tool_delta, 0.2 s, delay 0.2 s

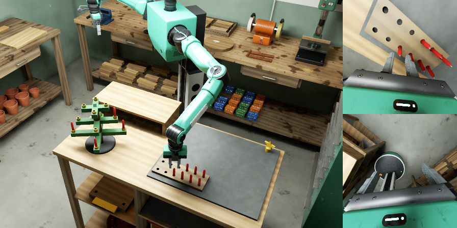R -475 951 2086, 0 100 0, -41 0 91, 110. L 44 1217 1120, 0 100 0, 100 0 0, 28. Base. Camera 1319, 1 62 78, 100 -2 0

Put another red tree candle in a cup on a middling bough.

R500500500500500500500 L501500523 B500500500
